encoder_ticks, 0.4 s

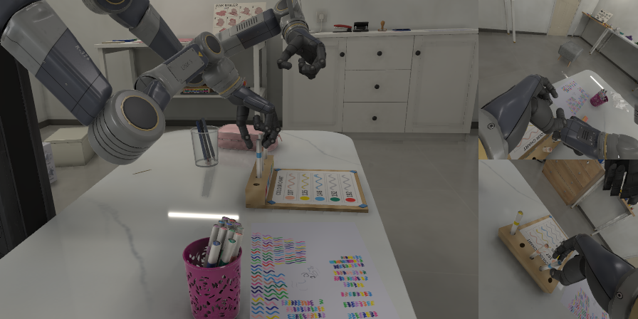R joints -9 43 -64 85 7 -84 53, 444 133 134, 3 -4 -100, 94 34 1, 21, tips 15 29 124, 24 65 126, 6 65 126, -10 40 60, -22 41 54. L joints 45 53 -46 75 91 -86 12, 527 152 290, -39 -72 -57, -91 39 13, 14, tips 17 -26 106, 17 -67 108, 7 -43 74, -10 -40 66, -21 -39 60. Torso joints 377. Base. Camera 550 -766 404, -16 93 -33, 99 15 -3
1942,2539,1323,3018,2127,1095,2656,21,15,29,124,24,65,126,6,65,126,-10,40,60,-22,41,54,2558,2646,1530,2901,3080,1065,2188,14,17,-26,106,17,-67,108,7,-43,74,-10,-40,66,-21,-39,60,377,0,0,2048

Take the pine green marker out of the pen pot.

1939,2549,1331,3028,2135,1079,2651,22,15,29,124,24,65,126,6,65,126,-10,40,65,-21,39,58,2558,2646,1530,2902,3080,1065,2188,14,17,-27,106,17,-67,108,7,-44,73,-10,-40,66,-21,-39,60,378,0,0,2048
